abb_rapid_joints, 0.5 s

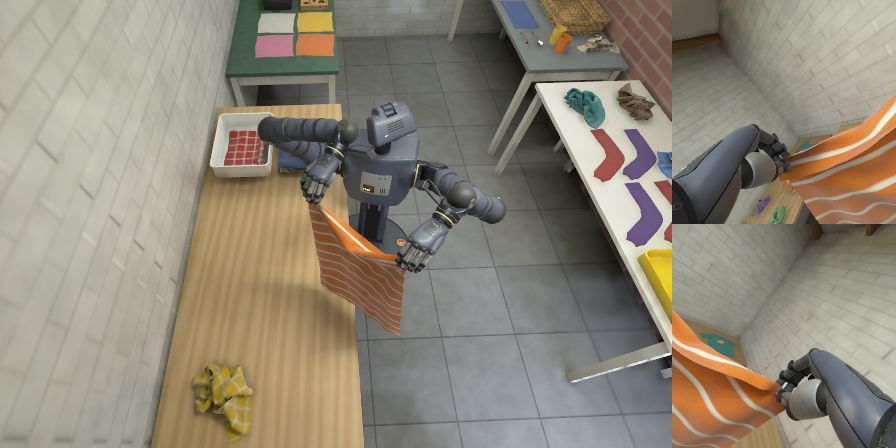R joints 151 30 -91 97 78 -105 75, 466 -146 550, 47 -17 -87, 81 -31 50, 0, tips 18 48 121, 22 62 126, 4 59 126, -13 53 122, -28 54 109. L joints 122 35 -67 72 90 -71 14, 609 133 551, 43 -26 -87, -74 45 -50, 0, tips 15 -53 123, 21 -68 125, 4 -66 125, -12 -59 121, -27 -65 109. Torso joints 587. Base. Camera 1066 53 1423, -52 -12 -85, -22 98 -1
T_ROB_R: MoveAbsJ [151.3,29.9,-91.0,96.9,78.4,-104.6,74.8], vmax, fine, tool0;
T_ROB_R: g_MoveTo 0.0;
T_ROB_R: Set_thumb [18.3,47.6,120.8];
T_ROB_R: Set_index [22.5,61.6,126.2];
T_ROB_R: Set_middle [4.0,59.2,125.8];
T_ROB_R: Set_ring [-12.7,52.8,121.8];
T_ROB_R: Set_little [-27.9,53.9,109.3];
T_ROB_L: MoveAbsJ [121.7,34.5,-67.0,71.7,89.7,-70.6,14.2], vmax, fine, tool0;
T_ROB_L: g_MoveTo 0.0;
T_ROB_L: Set_thumb [15.0,-52.6,122.8];
T_ROB_L: Set_index [21.2,-67.7,125.0];
T_ROB_L: Set_middle [4.0,-65.9,125.1];
T_ROB_L: Set_ring [-12.5,-58.9,120.6];
T_ROB_L: Set_little [-27.3,-64.6,108.9];
Set_torso [587.1];
Set_base [0.0,0.0,0.0];

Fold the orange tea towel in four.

T_ROB_R: MoveAbsJ [151.3,29.9,-90.9,96.9,78.4,-104.7,74.8], vmax, fine, tool0;
T_ROB_R: Set_thumb [18.2,66.2,111.5];
T_ROB_R: Set_index [19.9,42.2,118.6];
T_ROB_R: Set_middle [4.5,49.2,120.8];
T_ROB_R: Set_ring [-12.7,52.7,121.8];
T_ROB_L: MoveAbsJ [121.5,34.5,-66.7,71.7,90.0,-70.6,13.7], vmax, fine, tool0;
T_ROB_L: Set_thumb [19.3,-78.5,108.9];
T_ROB_L: Set_index [20.6,-52.7,120.8];
T_ROB_L: Set_middle [4.2,-57.6,122.1];
T_ROB_L: Set_ring [-12.5,-58.7,120.6];
Set_base [-15.6,2.3,-18.0];
